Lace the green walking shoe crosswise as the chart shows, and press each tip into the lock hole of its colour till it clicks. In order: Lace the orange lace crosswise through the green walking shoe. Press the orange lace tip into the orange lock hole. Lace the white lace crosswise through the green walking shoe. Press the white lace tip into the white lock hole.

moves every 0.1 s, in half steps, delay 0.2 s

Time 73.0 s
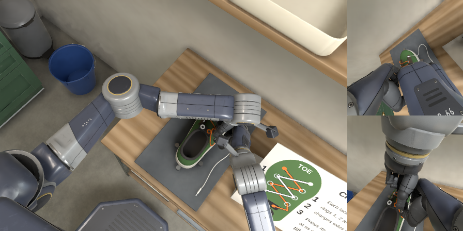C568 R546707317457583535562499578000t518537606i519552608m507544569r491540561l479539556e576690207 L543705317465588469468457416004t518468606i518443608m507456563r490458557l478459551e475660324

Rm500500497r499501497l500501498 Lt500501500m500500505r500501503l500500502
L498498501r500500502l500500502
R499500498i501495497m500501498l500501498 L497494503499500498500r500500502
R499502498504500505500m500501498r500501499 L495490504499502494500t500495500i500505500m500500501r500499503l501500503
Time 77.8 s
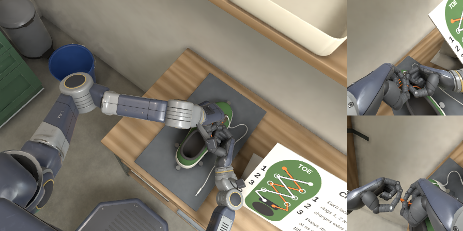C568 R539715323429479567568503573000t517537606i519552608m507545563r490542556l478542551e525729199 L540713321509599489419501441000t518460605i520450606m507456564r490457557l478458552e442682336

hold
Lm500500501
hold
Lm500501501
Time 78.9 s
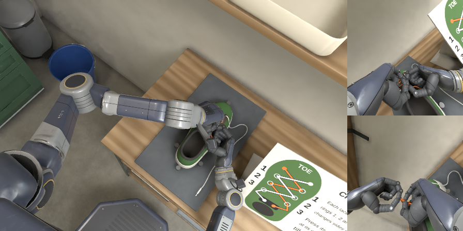C568 R539715323429479567568503573000t517537606i519552608m507545563r490542556l478542551e525729199 L540713321508599489419500441000t517461605i520450606m507456565r490458558l479459552e442682336

L493520499499498503500t501496499e496502500
L495522498
Lt501495499
Lr500500499
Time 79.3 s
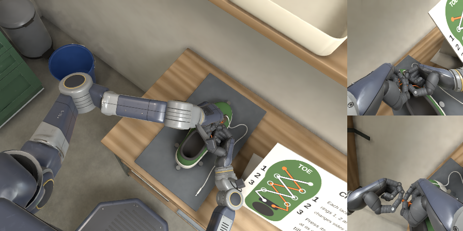C568 R539715323428480567568502573000t517537606i519553608m507545563r490542556l478542551e525729199 L540714322508599489419500441000t517461605i520451606m507456565r490458558l479459552e441682336

L497514499m500499499l500499499
Lr500499498
hold
Lm500500499
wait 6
R500496500497500497500 L497500499
R500496500492500493500 L498486501
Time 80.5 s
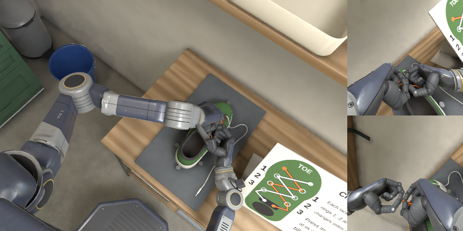C568 R539715323429479567568502573000t517537606i519553608m507545563r490542556l478542551e525729199 L540714322508599489419500441000t517461605i520451606m507455563r490457556l478458551e441682336

R499494498487502486500e526494488 L499476503498502501500
R501494497484502483500 L496470502t501495498
R500494496486500484500 L495474502
R498496496491500489500 L494482501
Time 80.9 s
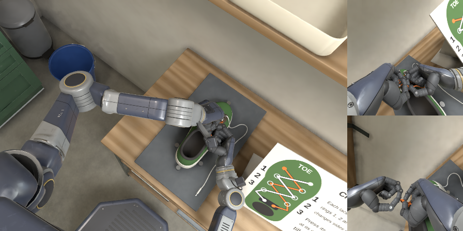C568 R539714323428490568569502573000t517537606i519552608m507545563r490542556l478542551e529728197 L540710322507599488419499441000t517460606i519450607m507455563r490457556l478458551e442680337

R499496498495500494500 L496490500i501504498
L497494499
hold
Lt501497498i500502498l500500499
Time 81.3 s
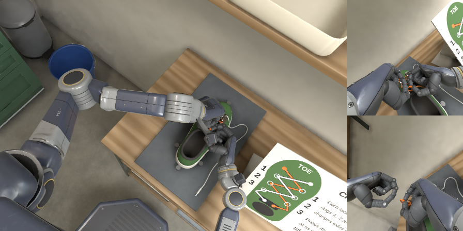C568 R540714323427499569569502573000t517537606i519552608m507545563r490542556l478542551e533727196 L539707323507599488419499441000t517460606i520450608m507455563r490457556l478458551e442679337

Lt501498499i500501499m500501502r500501501l501501501
Lm500501503r500501503l501501502
R497498497 Lm500501504r500501503l501501503
Lt500499499i500501499r500501502
R497498497 Lr500501501
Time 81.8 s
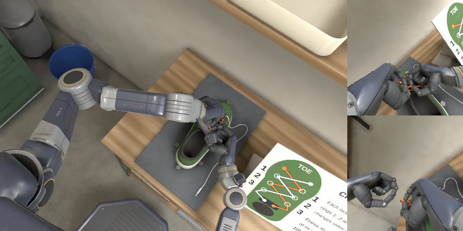C568 R539714323427499569569502573000t517537606i519552608m507545563r490542556l478542551e532727196 L539707323507599488419499441000t517460606i520449608m507456565r490458558l479459553e442679337

Lm500500501r500500501l500501501
Lr500500501
hold
Rt501502499i501498499 Li500500499m500500501l501500501
Rt500501500i500499500 Lt501503500i500496500m500500502r500500502l501500502
Rt500498500i500502500 Lt500506501i499491501m500499504l501501503
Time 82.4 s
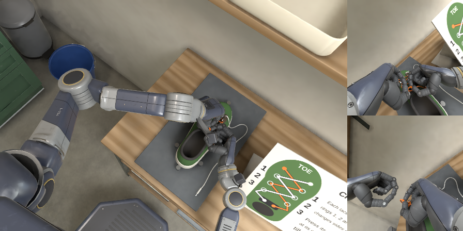C568 R539714323427499569569502573000t517537606i519552608m507545563r490542556l478542551e532727196 L539707323507599488419499441000t517461606i519449607m507456568r490459560l478460555e442679337

Rt500497500i499503500 Lt500507502i498490501r500500502
R499500498t500495501i499504500 Lt500505500i499493500m500500505r500500502l500501502
Rt500495501i499508500m500499503r500499502l500499501 Lm499500502r500500502l500500502
Rt500498500m500499506r500497503l501498505 Lm499500502r500500502
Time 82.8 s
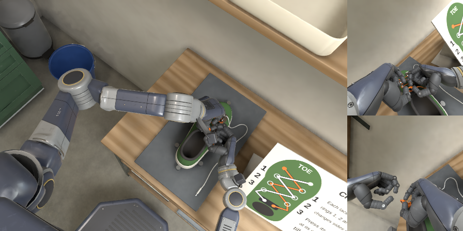C568 R539714323427499569569502573001t516534606i519555608m507545563r490542556l478542551e532727196 L539707323507599488419499441005t517467607i518439608m507456572r490459563l479461558e442679337

Rt501500500m500500506r500498506l500499503 Lm500500501
Rm500500506r500499504l501499505 Lr500501501
Rm500500506r500500503l500499504 Lr500501501
Rr500500502 Lt500499500
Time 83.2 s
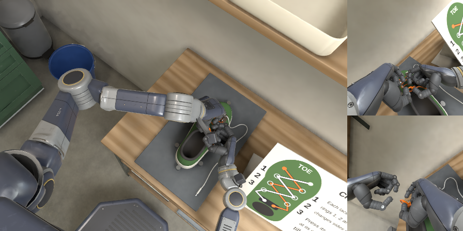C568 R539714323427499569569502573006t517532607i518562608m507544569r490540561l478540555e532727196 L539707323507599488419499441006t518468606i518438608m506456574r490459565l479461559e442679337

Rr500500502l500499502
R500498496r500500502 L496498500
R503496492r500500502l501500501 L493496503
R506494484499498498500r500500502 L489492509501498497500
